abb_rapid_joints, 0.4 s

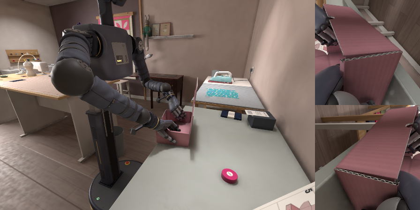R joints 72 45 -125 108 -23 -25 34, 477 -124 888, 72 -3 -69, -7 99 -12, 4, tips 14 42 122, 21 61 124, 4 61 124, -13 60 121, -28 61 109. L joints -3 31 -31 117 19 -46 -60, 452 128 901, 70 19 -69, -13 98 13, 8, tips 16 -48 123, 22 -72 124, 5 -70 124, -12 -71 121, -28 -74 109. Torso joints 834. Base. Camera 637 -701 1316, -37 85 -37, 92 39 -1
T_ROB_R: MoveAbsJ [71.8,45.4,-125.2,108.5,-23.1,-25.3,34.1], vmax, fine, tool0;
T_ROB_R: g_MoveTo 3.8;
T_ROB_R: Set_thumb [13.8,42.3,122.4];
T_ROB_R: Set_index [20.6,61.1,124.4];
T_ROB_R: Set_middle [3.7,61.1,123.9];
T_ROB_R: Set_ring [-12.6,59.8,120.9];
T_ROB_R: Set_little [-28.0,61.3,109.4];
T_ROB_L: MoveAbsJ [-3.3,30.6,-31.5,117.0,19.1,-46.0,-60.1], vmax, fine, tool0;
T_ROB_L: g_MoveTo 8.1;
T_ROB_L: Set_thumb [16.1,-47.7,122.6];
T_ROB_L: Set_index [21.7,-71.8,124.4];
T_ROB_L: Set_middle [4.7,-69.8,124.2];
T_ROB_L: Set_ring [-12.4,-71.2,121.4];
T_ROB_L: Set_little [-27.6,-73.9,109.0];
Set_torso [834.3];
Set_base [0.0,0.0,0.0];

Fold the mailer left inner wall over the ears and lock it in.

T_ROB_R: MoveAbsJ [70.4,45.1,-124.5,107.1,-24.4,-24.7,34.5], vmax, fine, tool0;
T_ROB_R: g_MoveTo 0.4;
T_ROB_R: Set_thumb [21.4,76.4,101.4];
T_ROB_R: Set_index [20.0,42.5,117.0];
T_ROB_R: Set_middle [4.4,53.6,120.5];
T_ROB_R: Set_ring [-12.3,56.2,119.7];
T_ROB_R: Set_little [-27.9,61.7,109.4];
T_ROB_L: MoveAbsJ [-3.3,30.1,-32.7,113.5,19.3,-42.1,-61.2], vmax, fine, tool0;
T_ROB_L: g_MoveTo 0.3;
T_ROB_L: Set_thumb [19.1,-79.6,102.7];
T_ROB_L: Set_index [20.9,-58.7,121.0];
T_ROB_L: Set_middle [4.0,-62.9,121.5];
T_ROB_L: Set_ring [-12.4,-72.2,121.4];
T_ROB_L: Set_little [-27.9,-73.8,109.0];
Set_torso [833.5];
